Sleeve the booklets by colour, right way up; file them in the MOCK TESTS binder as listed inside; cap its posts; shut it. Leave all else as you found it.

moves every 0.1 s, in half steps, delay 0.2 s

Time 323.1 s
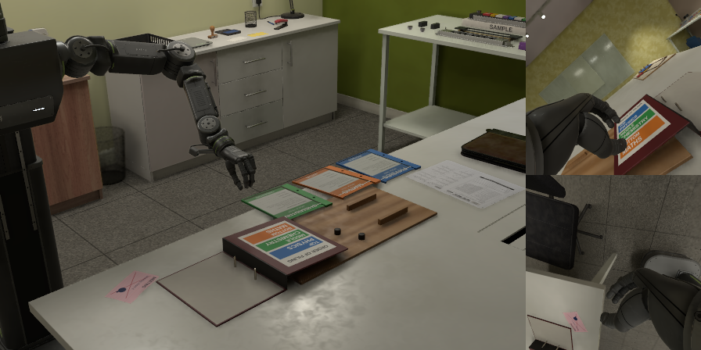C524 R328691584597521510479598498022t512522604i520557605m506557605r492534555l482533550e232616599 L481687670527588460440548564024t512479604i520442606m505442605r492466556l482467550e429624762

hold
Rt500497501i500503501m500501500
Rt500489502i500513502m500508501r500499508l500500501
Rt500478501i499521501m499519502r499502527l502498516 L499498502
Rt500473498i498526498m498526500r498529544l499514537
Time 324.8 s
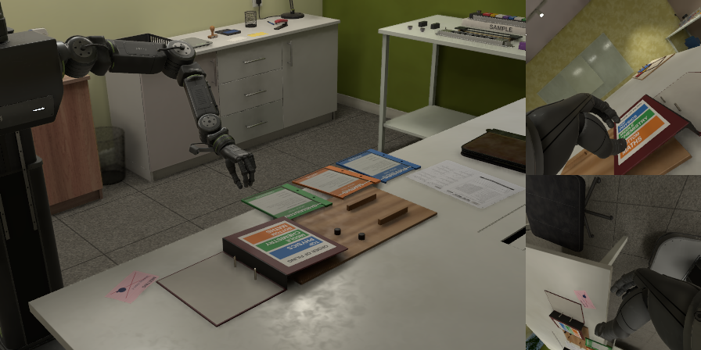C524 R338690593599498511502600502051t512508605i518571605m504573605r490572602l478564592e235621598 L481687670527588461440547565024t512479604i520442606m505442605r492466556l482467550e429623763

R560502568509520463500t501500500i500499500m500499500r500494500l499500500
R562504575508528467500t501513497i500493499m500496499r500494500l500499500
R565506583508534475500t500502500i500496500m500497500e523636602
R567508590509538489500t500502500m500495500e538618591
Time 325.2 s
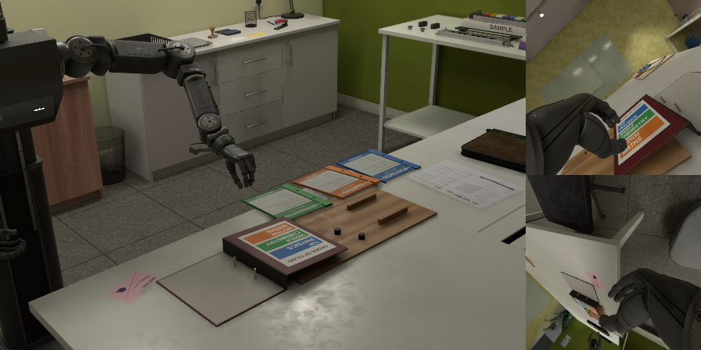C524 R349690604597475503525597505032t513518605i518561605m504563605r490560602l476561592e235641606 L481687670527588461440547565024t512479604i520442606m505442605r492466556l482467550e429623763

R567510593507536504500i500501500m500498500e553602576
R562514593507532517500t501516496i500491498m500496499e565586556
R553516591506526527500t500500501i500499500m500498500e574574543 Le503494497
R546514588505518536500t501507498i500495499m500497500e580562533
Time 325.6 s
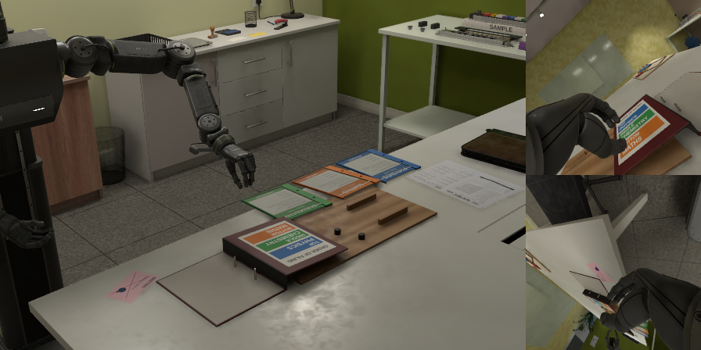C524 R361692619593470480531595503022t513522604i518557605m504558605r490557603l477559592e240663622 L481687670527588461440547565024t512479604i520442606m505442605r492466556l482467550e430623762

R540514582503510542500t499492502i500504501m500500501
R534514580502504544500
R529514576500498545500i500504501
R521510558500496537500
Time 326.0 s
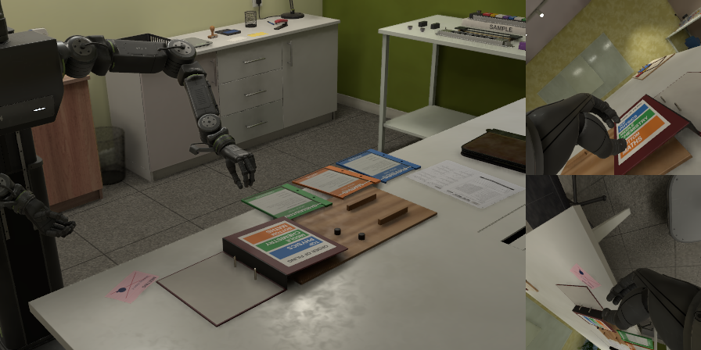C524 R370696636595494469507600502018t513525604i518555605m504556605r490557603l477559592e257677631 L481687670527588461440547565024t512479604i520442606m505442605r492466556l482467550e430622762

R511504533502498523500
hold
hold
hold
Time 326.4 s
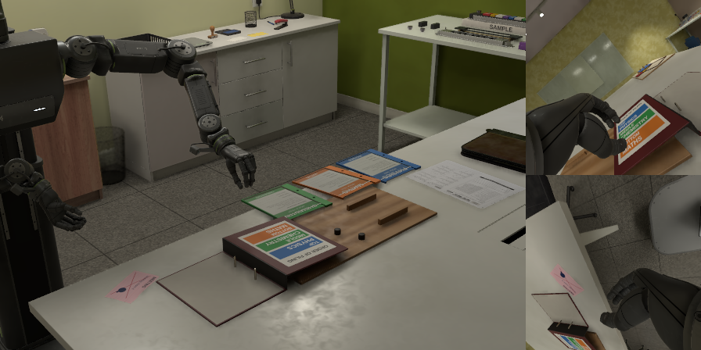C524 R373698644595510471490599503021t512522605i518556606m504556606r490557603l477559592e266681634 L481687670527588461440547565024t512479604i520442606m505442605r492466556l482467550e430622762

hold
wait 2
R497500497
hold
hold
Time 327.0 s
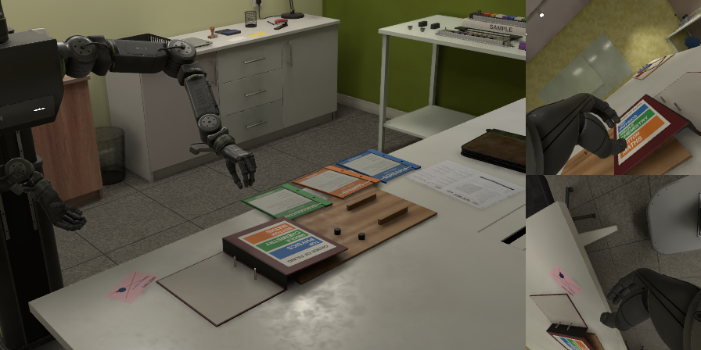C524 R373698644595511470490599503021t512522605i518556606m504556606r490557603l477559592e267681634 L481687670527588461440547565024t512479604i520442606m505442605r492466556l482467550e430622762

hold
hold
B500502500
B500506500
B500511500
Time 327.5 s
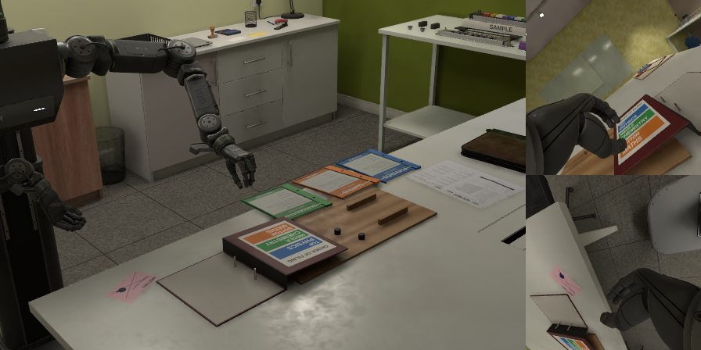C524 R373698643595511470490599503021t512522605i518556606m504556606r490557603l477559592e266681634 L481687670527588461440547565024t512479604i520442606m505442605r492466556l482467550e430622762

B500516500
B500522500
B500528500
B500533499
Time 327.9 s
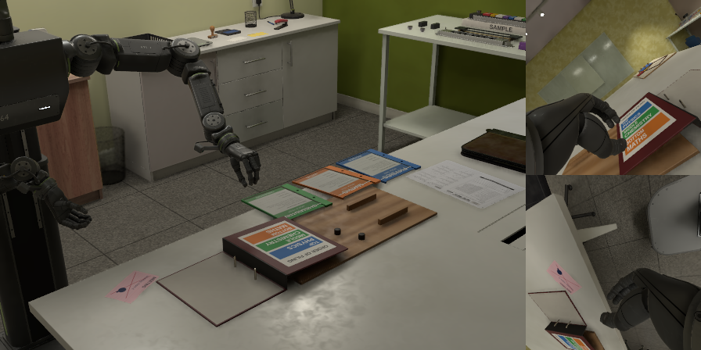C524 R377698647595510470490599503021t512522605i518556606m504556606r490557603l477559592e270681637 L485687674527588461440547565024t512479604i520442606m505442605r492466556l482467550e433622765

B501537499
B501541500
B500546500
B500550499
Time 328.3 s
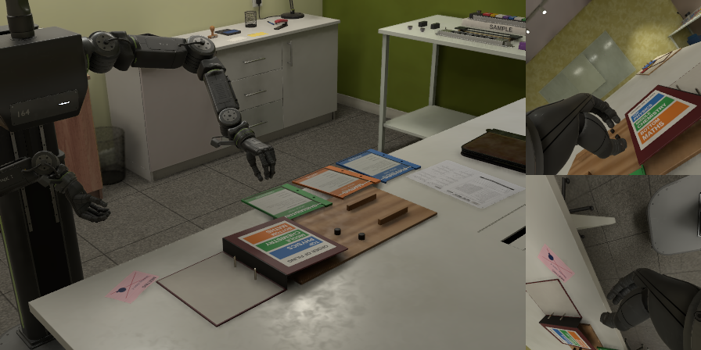C524 R388698656595510470490599503021t512522605i518556606m504556606r490557603l477559592e280681646 L497687683527588461440547565024t512479604i520442606m505442605r492466556l482467550e444622774

B500553499
B500556500
B500559500
B501562499
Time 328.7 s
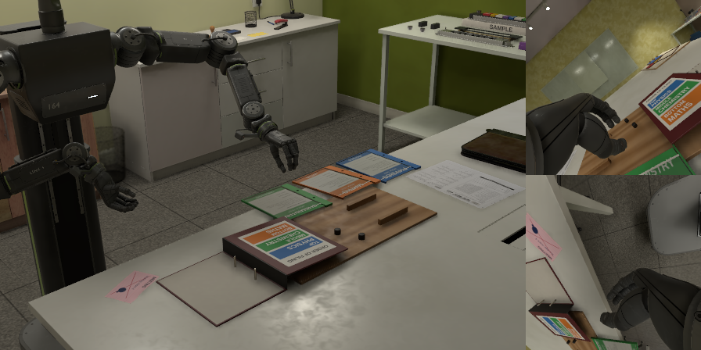C524 R405698671595511470490599503021t512522605i518556606m504556606r490557603l477559592e297681660 L514687698527588461440547565024t512479604i520442606m505442605r492466556l482467550e461622788

B501564499
B500565500
B500566500
B501566499
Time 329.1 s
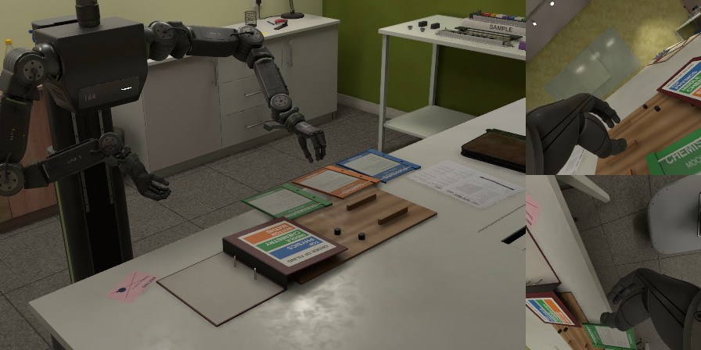C524 R427698689595511470490599503021t512522605i518556606m504556606r490557603l477559592e317681678 L535687715526588461440547565024t512479604i520442606m505442605r492466556l482467550e481622805

B501567499
B500566499
B500565499
B500564500
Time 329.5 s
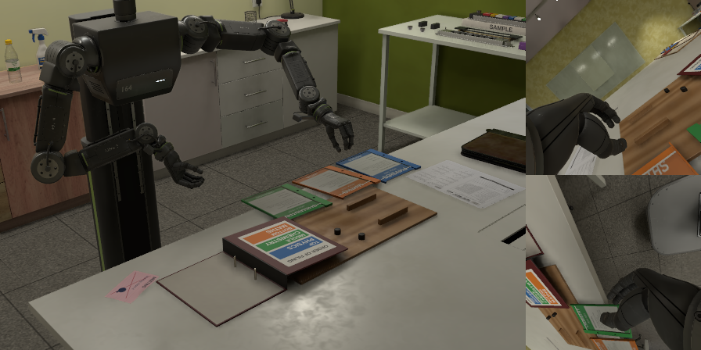C524 R449698708595511470490599503021t512522605i518556606m504556606r490557603l477559592e340681697 L557687734526588461440547565024t512479604i520442606m505442605r492466556l482467550e504622824

B501563500
B501560499
B500557499
B500554500
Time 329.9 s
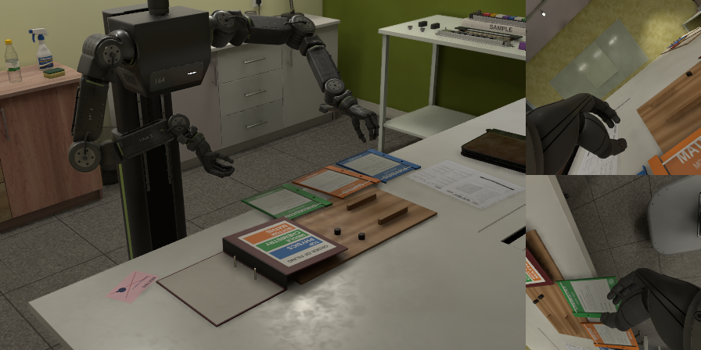C524 R470698726595511470490599503021t512522605i518556606m504556606r490557603l477559592e361681716 L579687752526588460440547565024t512479604i520442606m505442605r492466556l482467550e526622842

B500551500
B500548500
B500544499
B501539499
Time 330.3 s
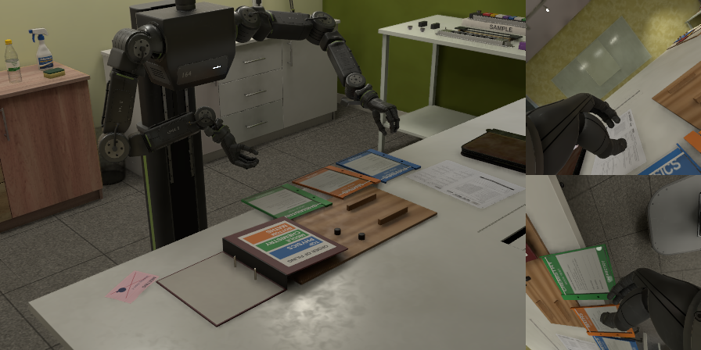C524 R488698741595511469490599503021t512522605i518556606m504556606r490557603l477559592e379681731 L597687767526588460441547565024t512479604i520442606m505442605r492466556l482467550e544622858

B501534500
B500529500
B500524500
B500518500
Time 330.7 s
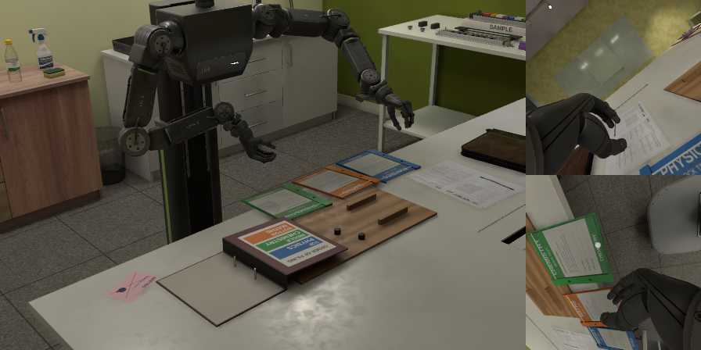C524 R501698751595511469490599503021t512522605i518556606m504556606r490557603l477559592e393681742 L610687777526588460441547565024t512479604i520442606m505442605r492466556l482467550e558622869

B500513500
B500508500
hold
hold
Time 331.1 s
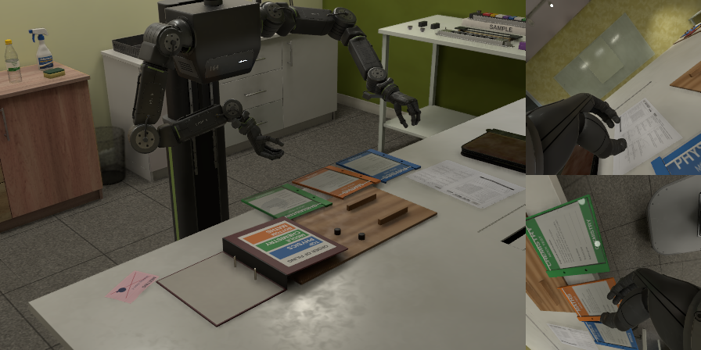C524 R507698756595511469490599503021t512522605i518556606m504556606r490557603l477559592e399681748 L615687782526588460441547565024t512479604i520442606m505442605r492466556l482467550e564622874

hold
hold
hold
R506530505498500496500
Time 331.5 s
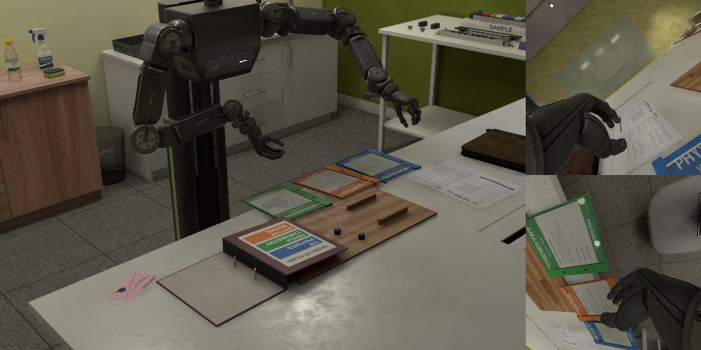C524 R506698756595511469490599503021t512522605i518556606m504556606r490557603l477559592e400681749 L615687782526588460441547565024t512479604i520442606m505442605r492466556l482467550e565622875

R515562507498498493500
R519586511498498490500
R519590511498498490500
R521590513498498490500
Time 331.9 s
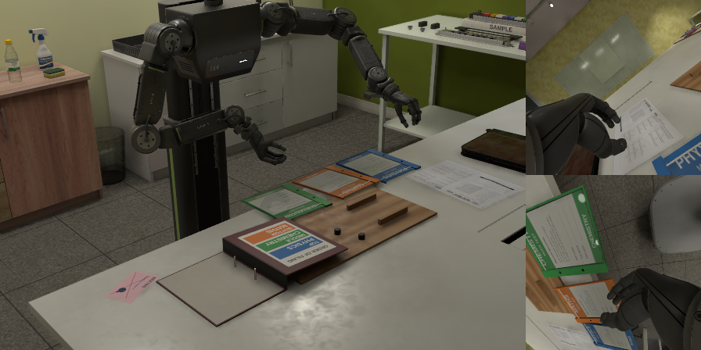C524 R509704757595508470492600502021t512522605i518556606m504556606r490557603l477559592e400681750 L615687782526588460441547565024t512479604i520442606m505442605r492466556l482467550e565622875

R522586511497496492500
R529568506498496493500
R538546499
R548524491
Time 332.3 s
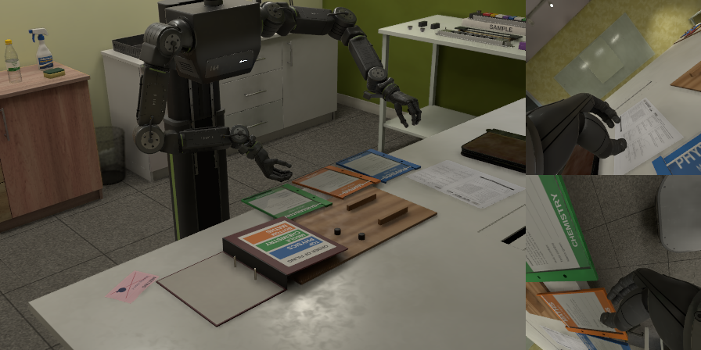C524 R513720759596502471498600500021t512522605i518556606m504556606r490557603l477559592e402683754 L615687782526588460441547565024t512479604i520442606m505442605r492466556l482467550e565622875

R550510485
R536504489500500500500
hold
hold
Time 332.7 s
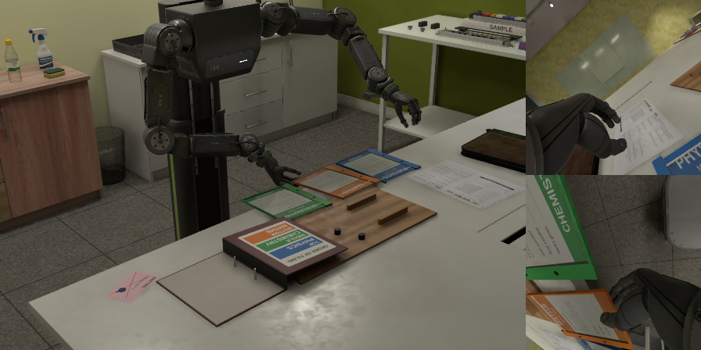C524 R521724757596500471500600500021t512522605i518556606m504556606r490557603l477559592e410685755 L615687782526588460441547565024t512479604i520442606m505442605r492466556l482467550e565622875

R497498500t500505500i500496500m500497500r500496500l500497500
Rt500507500i500494500m500494500r500494500l500495500
Rt500507500i500494500r500494500l500495500
Rt500507500i500494500m500494500r500494500l500495500
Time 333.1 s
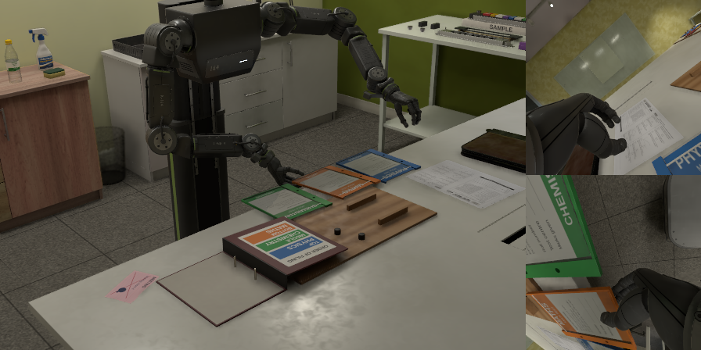C524 R523724757596500471500600500018t512524605i518555606m504555606r490555603l476557592e412685755 L615687782526588460441547565024t512479604i520442606m505442605r492466556l482467550e565622875

Rt500506500i500494500m500499500r500494499l500495500
Rt500506499i500493499r500494499l501495500
Rt501509497i500494498m500497499r500498499l501493500
Rt504527487i499486494m500491497r500496499l500494500
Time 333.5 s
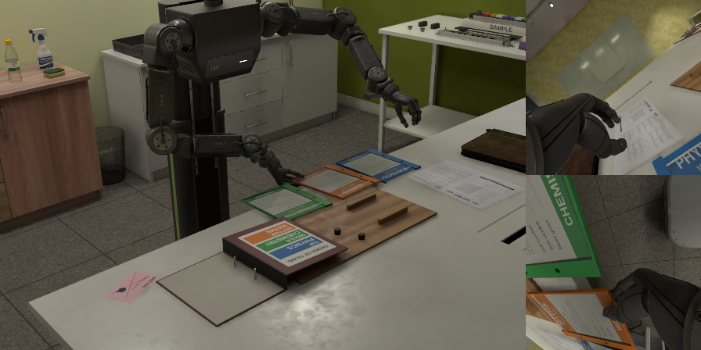C524 R523724757596500471500600500005t512531605i518548606m504550606r489548603l477550592e412685755 L615687782526588460441547565024t512479604i520442606m505442605r492466556l482467550e565622875

Rt507540474i498478488m500487494r501494497
Rt508542469i498475486m500487493r501492497
Rt507542469i497474485m501486492l500499500
Rm502486493l500499500
